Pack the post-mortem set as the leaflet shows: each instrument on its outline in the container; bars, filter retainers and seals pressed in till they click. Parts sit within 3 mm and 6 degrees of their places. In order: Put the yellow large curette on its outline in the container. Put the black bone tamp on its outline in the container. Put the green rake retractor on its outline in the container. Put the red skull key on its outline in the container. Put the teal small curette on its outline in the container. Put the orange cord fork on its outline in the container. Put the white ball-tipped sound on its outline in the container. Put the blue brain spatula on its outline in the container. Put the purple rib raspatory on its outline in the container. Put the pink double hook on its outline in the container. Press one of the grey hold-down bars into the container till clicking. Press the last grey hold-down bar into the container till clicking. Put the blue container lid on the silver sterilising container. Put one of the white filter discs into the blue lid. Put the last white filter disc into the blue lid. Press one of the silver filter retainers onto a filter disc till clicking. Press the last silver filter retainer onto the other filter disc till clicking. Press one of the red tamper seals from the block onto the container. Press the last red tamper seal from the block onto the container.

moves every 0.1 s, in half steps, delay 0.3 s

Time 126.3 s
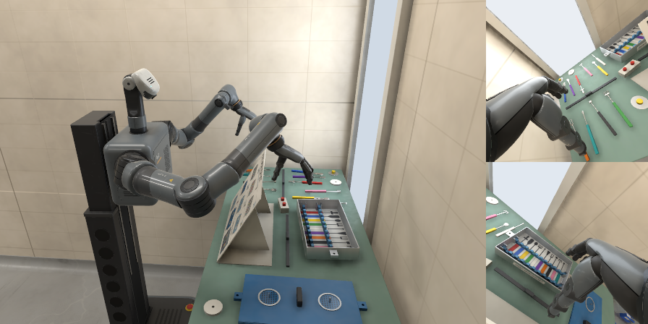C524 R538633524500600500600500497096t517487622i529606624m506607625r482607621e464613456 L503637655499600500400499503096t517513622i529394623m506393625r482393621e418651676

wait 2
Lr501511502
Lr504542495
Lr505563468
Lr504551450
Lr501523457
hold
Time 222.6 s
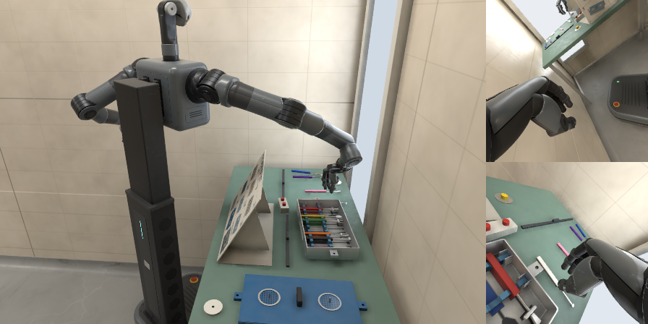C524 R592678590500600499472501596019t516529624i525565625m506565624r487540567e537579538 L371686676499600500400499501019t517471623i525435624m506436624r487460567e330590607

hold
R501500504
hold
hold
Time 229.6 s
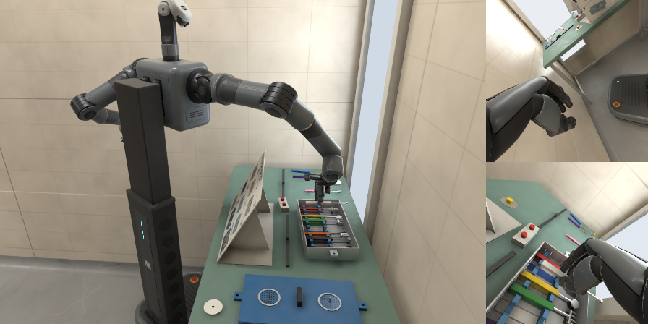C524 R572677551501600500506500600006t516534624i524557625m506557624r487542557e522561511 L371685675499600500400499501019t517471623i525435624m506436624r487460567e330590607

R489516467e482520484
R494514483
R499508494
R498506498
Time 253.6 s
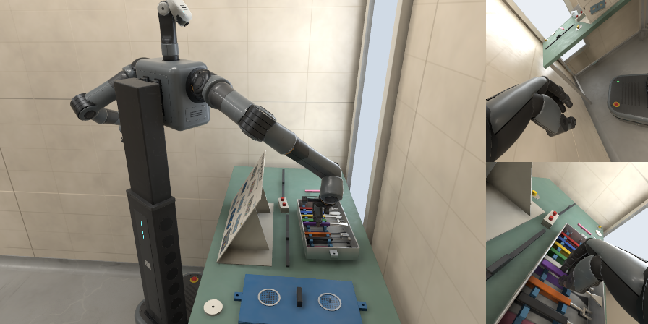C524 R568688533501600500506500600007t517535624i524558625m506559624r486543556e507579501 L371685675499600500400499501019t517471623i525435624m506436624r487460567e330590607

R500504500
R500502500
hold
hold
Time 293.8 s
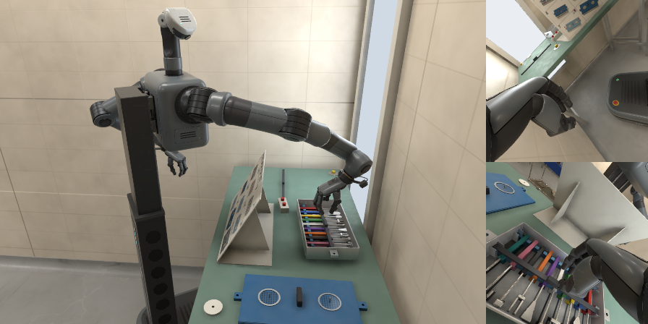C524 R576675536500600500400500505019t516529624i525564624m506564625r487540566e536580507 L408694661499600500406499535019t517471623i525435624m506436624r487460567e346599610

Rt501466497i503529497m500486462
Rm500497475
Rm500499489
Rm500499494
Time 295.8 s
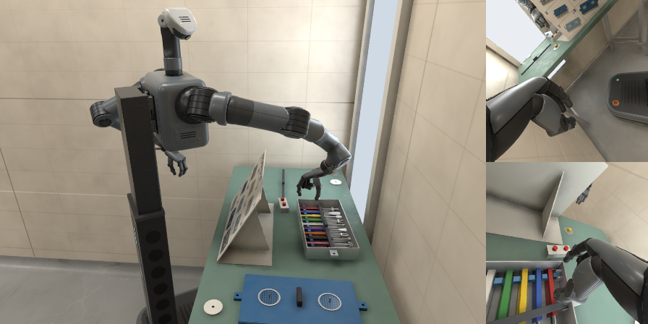C524 R564679582492599490432502573032t517513624i527580625m506544574r487540566e537582520 L408694661499600500406499535019t517471623i525435624m506436624r487460567e346599610

R478510588497558506500
R479510590497556506500
R477514591497554508500
R476514593499554507500e495488559
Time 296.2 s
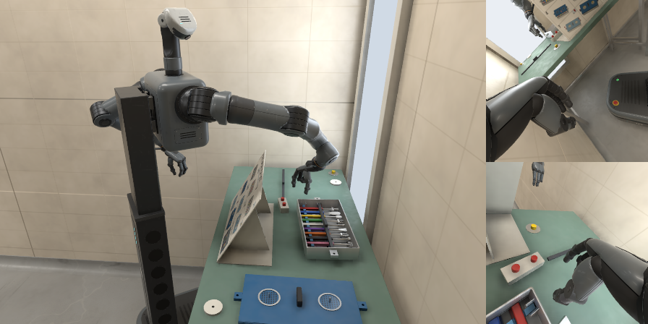C524 R559681601483598491469503595040t517508624i527585625m506544575r487540567e537581527 L408694661499600500406499535019t517471623i525435624m506436624r487460567e346598610

R477514591498550505500e490486568
R478514588500544504500e486494568
R480514583502536504500e480498574
R481516568501522502500e476504562
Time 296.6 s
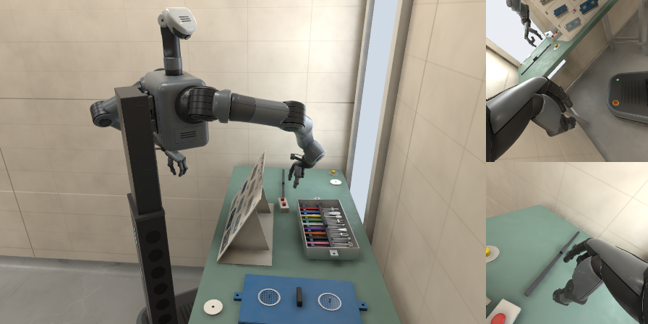C524 R554684619475597497504504600040t517508624i527585625m506544575r487540567e536579539 L408694661499600500406499535019t517471623i525435624m506436624r487460567e346599610

R487514557500510500500e475514551
R490514537
R495510521
R498504510
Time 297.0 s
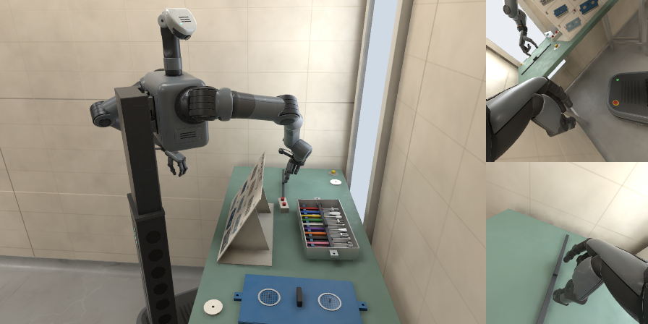C524 R550687636472596503526505597040t517508624i527585625m506544575r487540567e531581553 L407694661499600500406499535019t517471623i525435624m506436624r487460567e346599610

R498502505502500499500
hold
hold
hold
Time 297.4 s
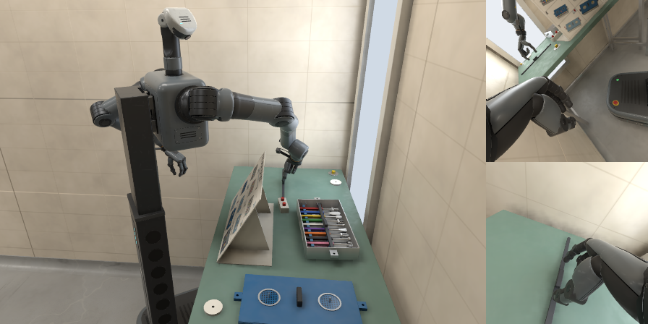C524 R549689641472596503526504596040t517508624i527585625m506544575r487540567e529583555 L408694661499600500406499535019t517471623i525435624m506436624r487460567e346599610

R501514502t500504500i500496500
R500526504t500511500i499490500m500500499r500500499
R499528503t500502500i500499500
R498522501500502500500t500508499i499491499
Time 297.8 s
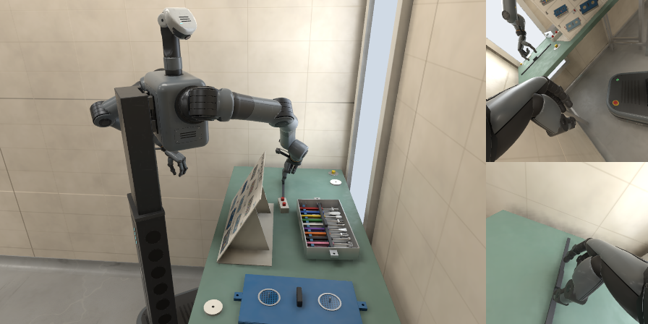C524 R549690641473596504526504596039t517508624i527584625m506544575r487540567e529585555 L408694661499600500406499535019t517471623i525435624m506436624r487460567e346599610

R500514500t500497500i500502500
Ri500502500r500500501
R500502500
Ri501505500
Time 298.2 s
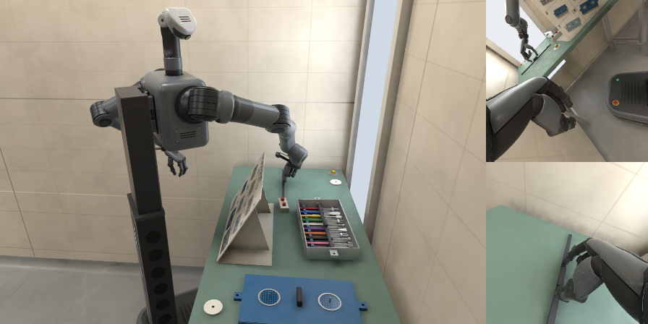C524 R549695641472596504527504596029t517515623i526576625m506544574r487540566e527590556 L408694661499600500406499535019t517471623i525435624m506436624r487460567e346599610

R500502500
hold
Ri500503500
Rt500506500i500496500
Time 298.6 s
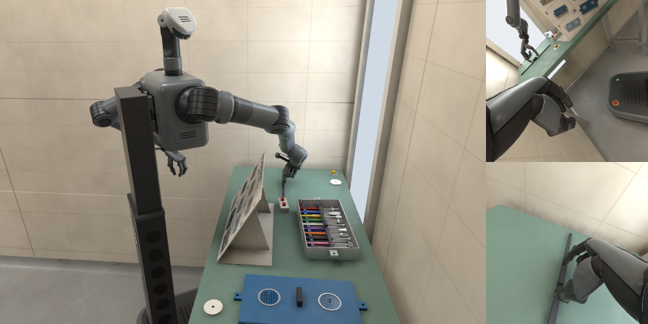C524 R549695641473596504527504596034t517512624i527580625m506544574r487540567e527590556 L407694661499600500406499535019t517471623i525435624m506436624r487460567e346599610

R501500502500498500500t500505500
Rt500505500
Rt500504500i500495500
Ri500495500
Rt500504500
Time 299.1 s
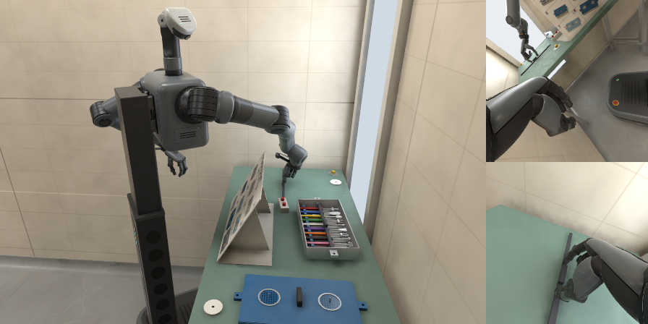C524 R549695641473596504526504596029t517515624i526578625m506544574r487540567e527591556 L407694661499600500406499535019t517471623i525435624m506436624r487460567e346599610

Rt500504500i500501500
Rt500504500i500501500
R500498500t499505500
R500492500t500505500
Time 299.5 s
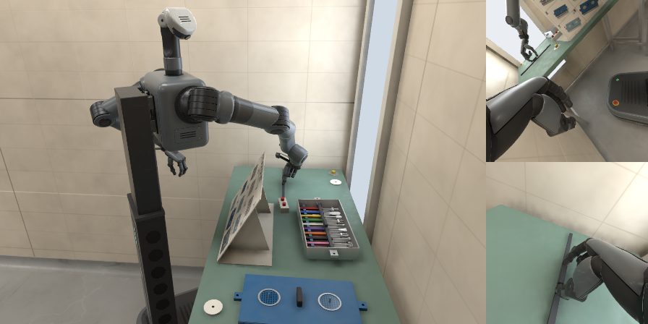C524 R549695641473596504526504596024t517519624i526575625m506544574r487540567e527591556 L407694661499600500406499535019t517471623i525435624m506436624r487460567e346599610

R500480500t500505500
R500466500t501508498i499491498r500500499
R500462500t502524493i498473493m500500498r500500497
R500468500t505538484i497460484m500500497
R500480500t506542481i496458481m500500497r500500497
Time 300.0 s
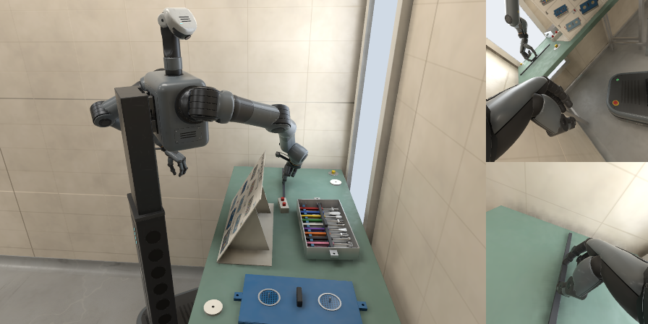C524 R549691641473596504526504596020t517524624i526576625m506544574r487540567e528586555 L408694661499600500406499535019t517471623i525435624m506436624r487460567e346599610

R500490500t508543480i496457480m500500497r500500497
R500496500t511542481m500500497r500500497
Rt513541481i496457479m500500497r500500497
Rt514541481m500500497r500500497
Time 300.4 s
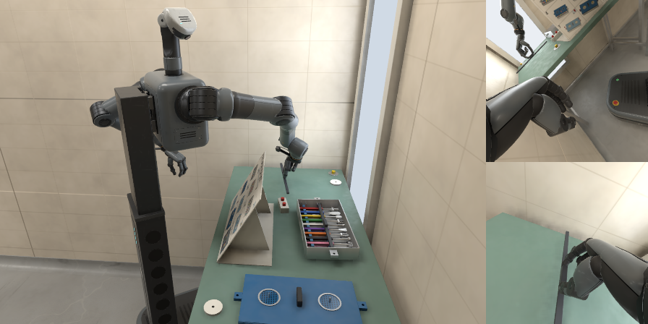C524 R549686642473596504526504596015t510527623i526573624m506544571r487540563e530581555 L408694661499600500406499535019t517471623i525435624m506436624r487460567e346599610

hold
Rt514541480m500500497r500501497
R501488497
R502468490m500500497
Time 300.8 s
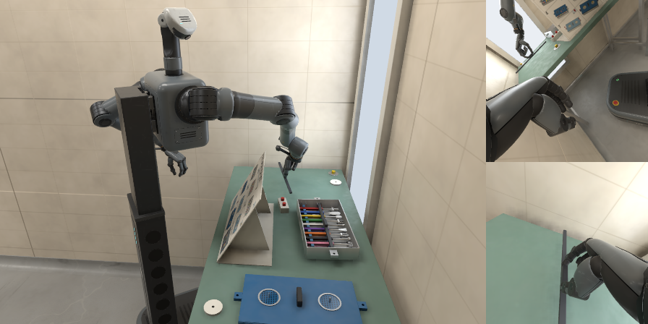C524 R549686641473596504526504596015t511527623i526573624m506544568r487540560e530581555 L408694661499600500406499535019t517471623i525435624m506436624r487460567e346599610

R504454469t513541480m500501498r500501499
R506452438498502501500
R509462412
R512480392498504501500
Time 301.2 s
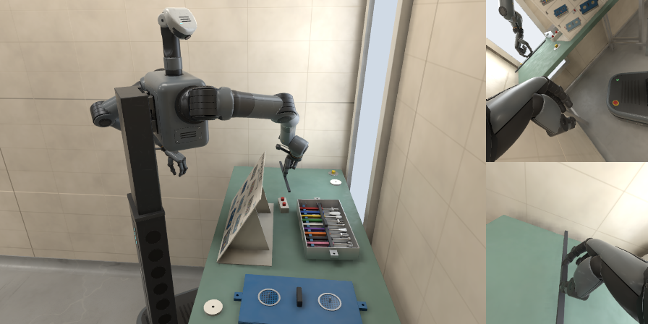C524 R549680639473596504526504596016t513526623i526573624m506544564r487541557e533574552 L408694661499600500406499535019t517471623i525435624m506436624r487460567e346599610

R514496383498504501500
R513500381496504502500
R513500381496504502500
R514498384498506501500
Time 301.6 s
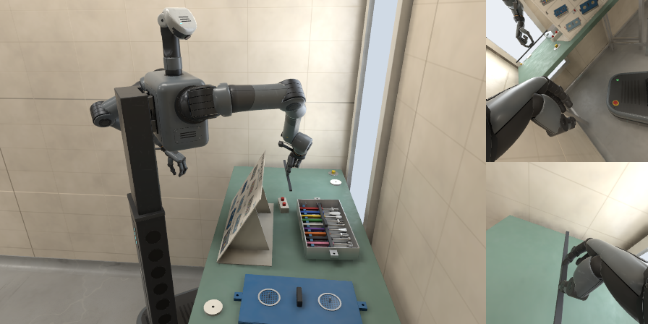C524 R551675620473596504529504596017t514526623i526573624m506545564r487542557e538562536 L407694661499600500406499535019t517471623i525435624m506436624r487460567e346599610

R513500383496506502500t512542480r500501500e495494403
R511500382497504504500e487498401
R513500381497504504500
R513500383496506502500
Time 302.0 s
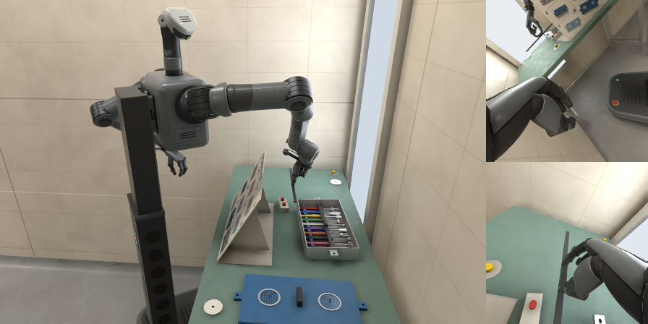C524 R555675591473596503533507594017t514526623i526574624m506545564r486542557e538559516 L408694661499600500406499535019t517471623i525435624m506436624r487460567e346599610

R513500383
R513500383498504501500
R514500387498504501500e457506421
R513500399499504503500e463502442
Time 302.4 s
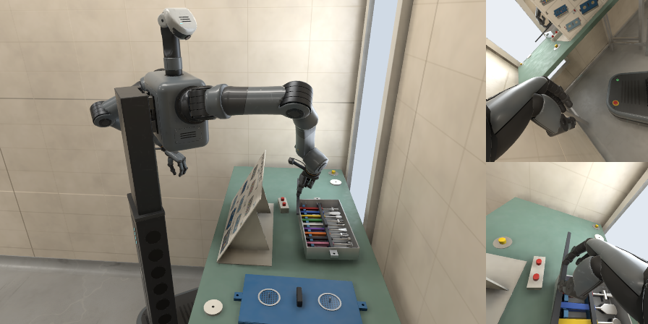C524 R557675568472596503536508593017t516525623i526574624m506545564r486543557e532560493 L408694661499600500406499535019t517471623i525435624m506436624r487460567e346599610

R510504416
R506512438498500501500
R505516461
R503516480
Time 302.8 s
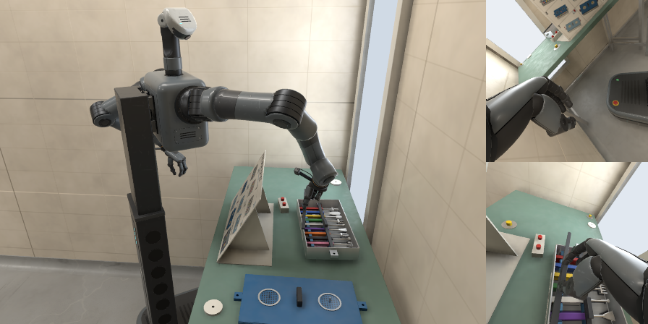C524 R560675543471596503539509592017t516525623i526574624m506545564r486543557e524561479 L408694661499600500406499535019t517471623i525435624m506436624r487460567e346599610

R502512495
R499508498
hold
hold
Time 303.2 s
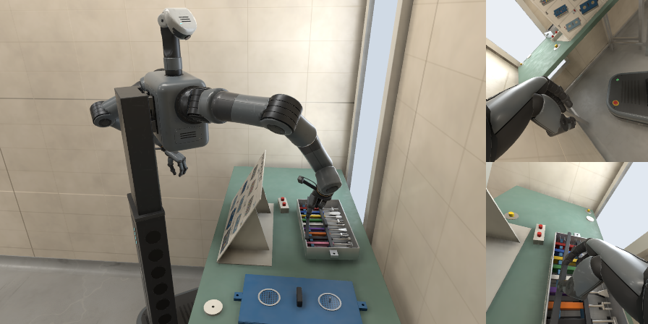C524 R560678537471596502539510592017t516525623i526574624m506545564r486543557e522564478 L408694661499600500406499535019t517471623i525435624m506436624r487460567e346599610

R500500500
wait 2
R500500500502496499500
R502502499504490498500
R502502499504486495500
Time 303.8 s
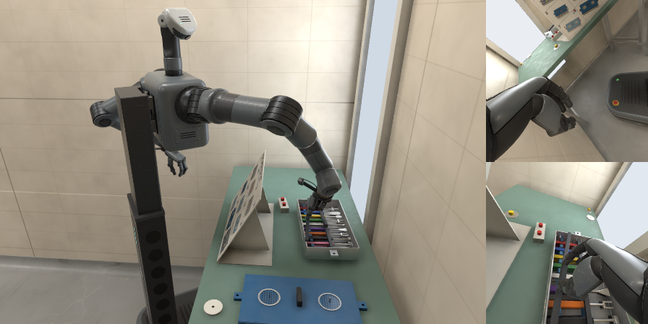C524 R560679537471596502539510592017t516525623i526574624m506545564r486543557e523564478 L408694661499600500406499535019t517471623i525435624m506436624r487460567e346599610

R502502499504486495500
R502502499504486498500
R502502499504486498500
hold
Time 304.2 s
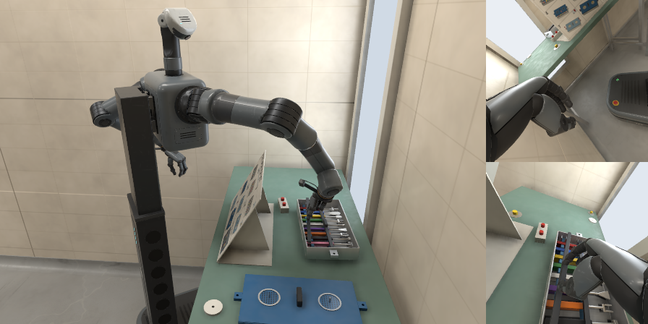C524 R561679537473596502532507595017t516525623i526574624m506545564r486543557e522566477 L408694661499600500406499535019t517471623i525435624m506436624r487460567e346599610

R500500500502498499500
hold
hold
R501502497
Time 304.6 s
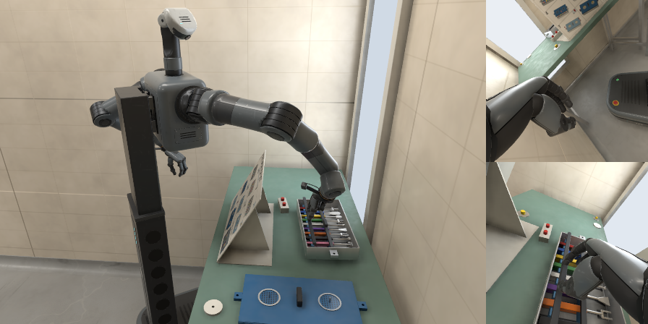C524 R561680536474596502524504597017t516525623i526574624m506545564r486543557e522568477 L408694661499600500406499535019t517471623i525435624m506436624r487460567e346599610

R501506497500498500500
R501510497
R500514500e499516498 Le500500500
R500516500
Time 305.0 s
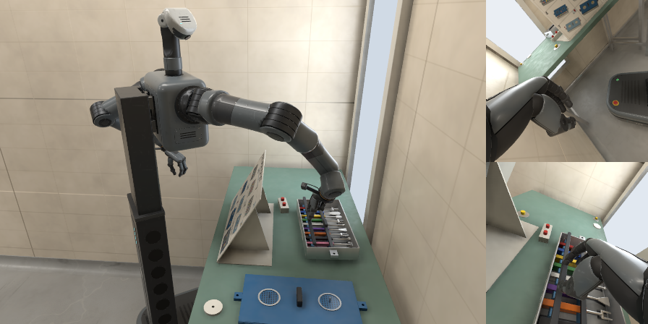C524 R561680536474597503524504597017t516525623i526574624m506545564r486543557e522569477 L408694661499600500406499535019t517471623i525435624m506436624r487460567e346599610

R500516500
R500516500
R498516501
R498514501
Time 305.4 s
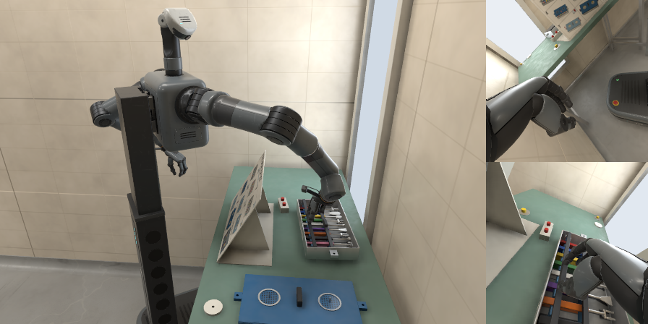C524 R561683536474596502523504597017t516525623i526574624m506545564r486543557e523572478 L408694661499600500406499535019t517471623i525435624m506436624r487460567e346599610

R500512500
R500510500e496514497
R500510500
hold
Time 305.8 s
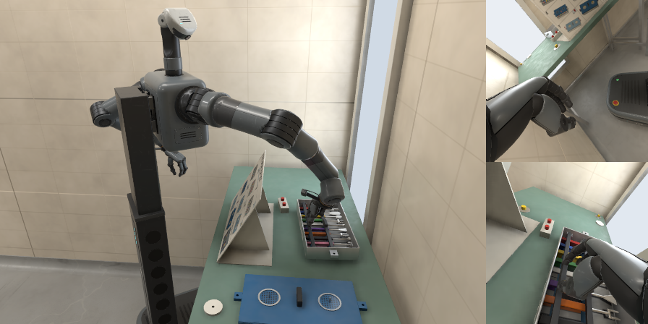C524 R561687536474596502523504597017t516525623i526574624m506545564r486543557e523574478 L408694661499600500406499535019t517471623i525435624m506436624r487460567e346599610

hold
hold
R499512498
R499516498
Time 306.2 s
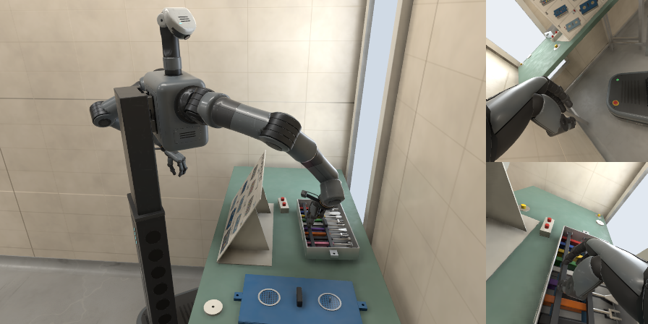C524 R561687536474597502524504597017t517525623i526574624m506545564r486543557e523576478 L407694661500600500406499535019t517471623i525435624m506436624r487460567e346599610

R499522498
R500526500
R499530498t505543480i496457480
R499530498
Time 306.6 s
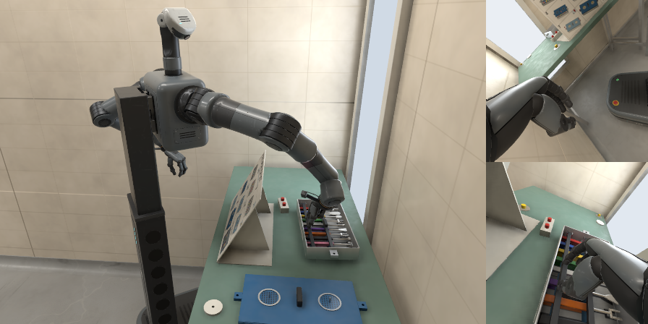C524 R561688536474597502523504597017t517525623i526573624m506545564r486543557e523576478 L407694661500600500406500535019t517471623i525435624m506436624r487460567e346599610

hold
hold
R499520498
R499510498
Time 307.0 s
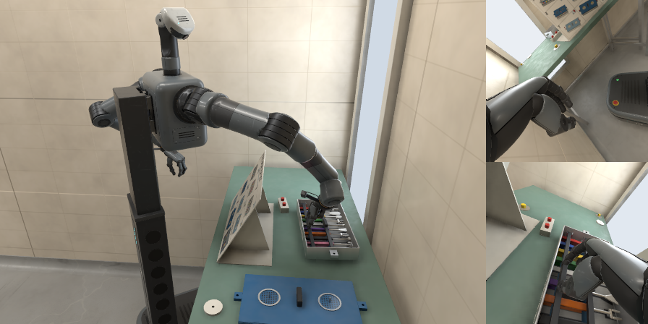C524 R561688536474597502524504597018t516525623i526573624m506545564r486543557e523576478 L407694661500600500406500535019t517471623i525435624m506436624r487460567e346599610

R501504497
R502498499
R502496499
R502496499
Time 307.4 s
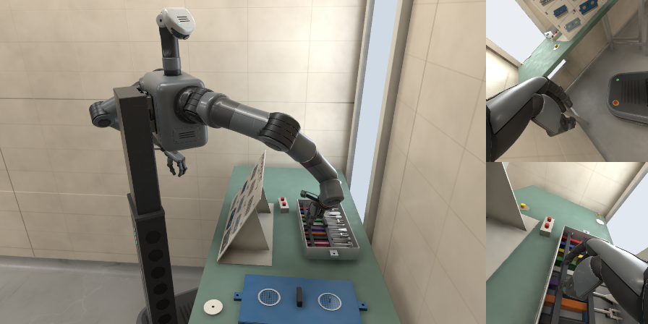C524 R561687536474596502524504597017t515525623i526573624m506545564r486543557e522576478 L407694661500600500406499535019t517471623i525435624m506436624r487460567e346599610

hold
hold
R503498501t504523493i498476493
R503500501t500501500i500499500
R502502499t500499500i500501500
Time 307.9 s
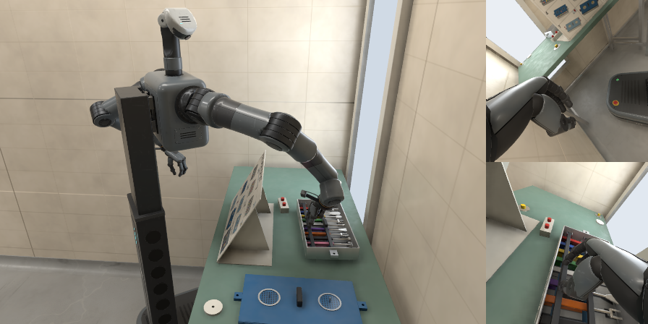C524 R561687536474596502524504597017t515525623i526573625m506545564r486543557e522575477 L407694661499600500406499535019t517471623i525435624m506436624r487460567e346599610

Rt499499500i500502500
R500500500t499499500i500501500
R500494500t499498500i500502500
R500480500t501488499i501508500m500499504r500499504
R500466500t502489500i501509500m500500506r500499505
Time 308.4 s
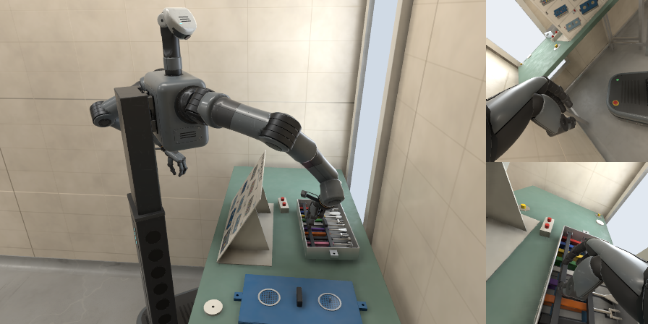C524 R561687536474597502524504597022t514522623i526576625m506545564r486543557e522575478 L407694661499600500406499535019t517471623i525435624m506436624r487460567e346599610

R498458501t502492500i500505500m500500506r500499505
R498454501t501498500i500499500m500500506r500499505
R500462500i500497500m500499505r500499504
R500478500i500496500m500499504r500499504
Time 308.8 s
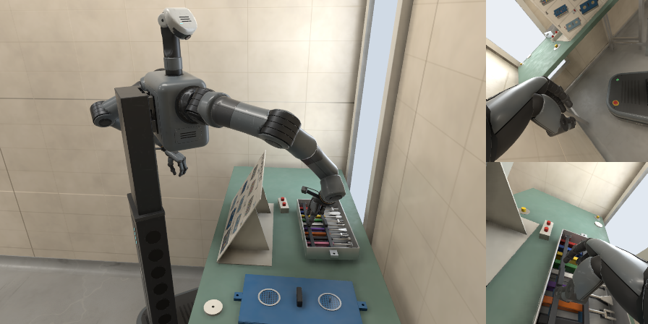C524 R561681536474597502524504597036t516512623i527584625m506545569r487542561e521571475 L408694661499600500406499535019t517471623i525435624m506436624r487460567e346599610

R500490500
hold
hold
R500500500
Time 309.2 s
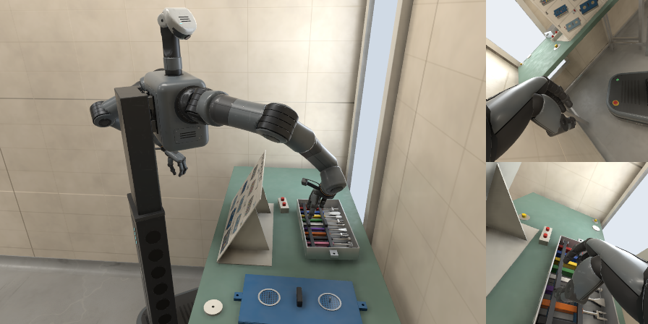C524 R561675536474597502524504597033t516512623i527580625m506543574r487540566e519568474 L408694661499600500406499535019t517471623i525435624m506436624r487460567e346599610

hold
Rt501498501i500504501m500500505
Rt500490501i501512501m500506522
Rt500482500i502519500m500529543
Rt500479498i502518498m500552542
Ri501512498m500555525
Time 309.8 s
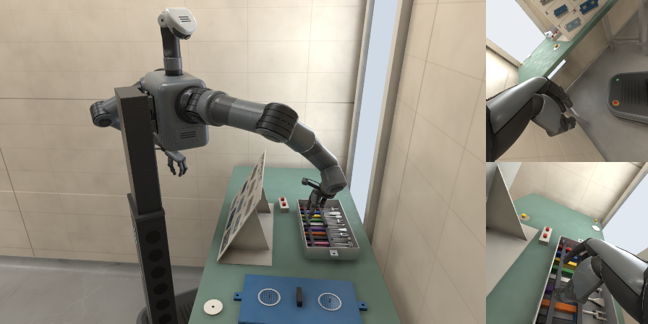C524 R561675536474597502524504597039t517509624i527585626m506544583r487540567e519568474 L408694661499600500406499535019t517471623i525435624m506436624r487460567e346599610

Rt501492498i501507498m500534506
Rm500517500
hold
Rt500506502i500496501m500497500
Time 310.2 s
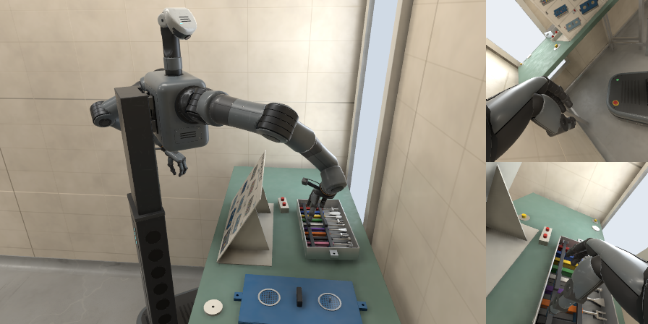C524 R561675536474597502524504597096t517488622i529604624m506601625r487540567e519568474 L408694661499600500406499535019t517471623i525435624m506436624r487460567e346599610

R495500482500496500500t500514502i499489501m500489500
R490500460499490498500t500518501i499484501m500488500
R483500437500478496500i499487500m500488500e485490485
R476502420502466495500t500510500i499488500m500488500
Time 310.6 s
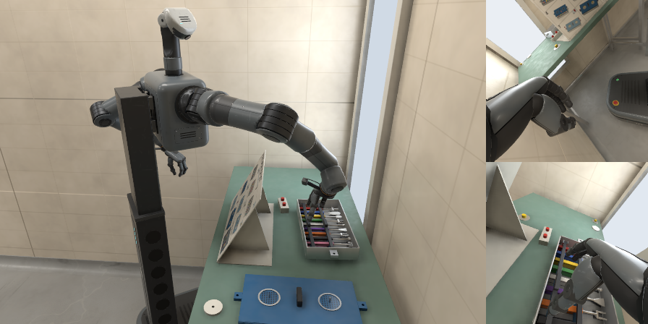C524 R561675535474596502522504597091t517493623i528600625m506601625r487540567e519568473 L408694661499600500406499535019t517471623i525435624m506436624r487460567e346599610

R475502409501454493500t499511500i499488500m500488500
R475502409501446493500i499488500m500488500
R476502411503442492500t500506500i500495500m500493500
R475504414503442492500t500503500i500496500m500495500
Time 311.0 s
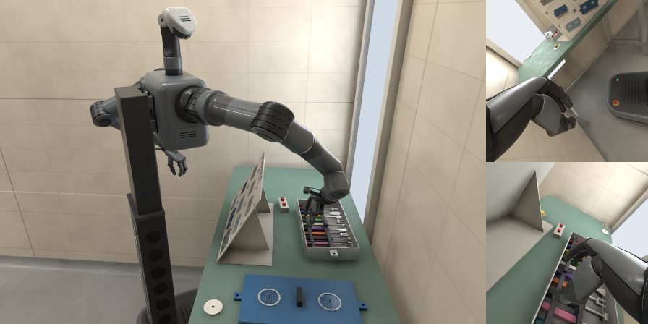C524 R556675518478598497499503600057t517510624i527583625m506585625r487540567e515566469 L407694661499600500406499535019t517471623i525435624m506436624r487460567e346598610

R476504415503440494500t500503500m500496500
R475504416503440494500t500501500m500498500
R477504417505440493500t501513498i499493499m500493498r500500498
R477506417506440495500t500501500i500499500m500499500r500499500e497496499
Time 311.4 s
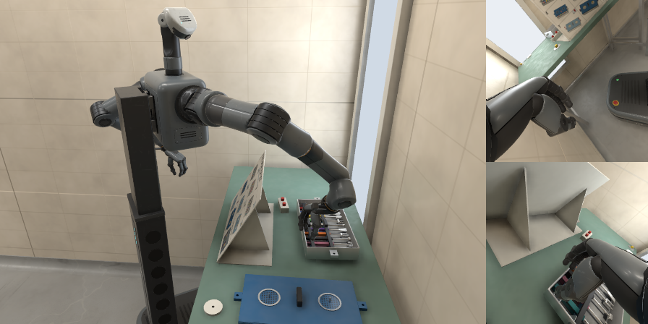C524 R551676499487599491456502590043t517516624i526576625m506577625r487540567e513566467 L408694661499600500406499535019t517471623i525435624m506436624r487460567e346598610

R479508416507440496500i500502500r500500501
R478508414507440496500r500500501
R475510409507442496500
R474512406508444498500m500501500
